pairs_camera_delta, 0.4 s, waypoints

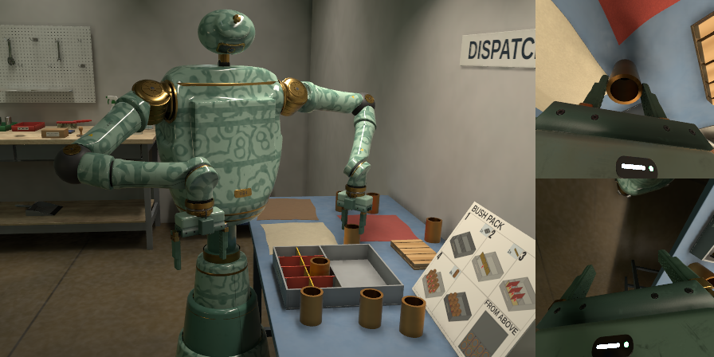R -164 197 1171, -1 97 24, 84 -12 53, 110. L 293 171 1639, -2 97 25, 77 17 -61, 55. Base. Camera 634, 1 -97 -24

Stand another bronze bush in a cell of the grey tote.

R: position x=+0 y=+0 z=+0 rotation rx=+0.1 ry=+0.0 rz=+0.1 | L: position x=+0 y=-26 z=-7 rotation rx=+0.1 ry=+0.0 rz=+0.0 grip=-10 | base forward=+0 left=+0 turn_left=-0.1
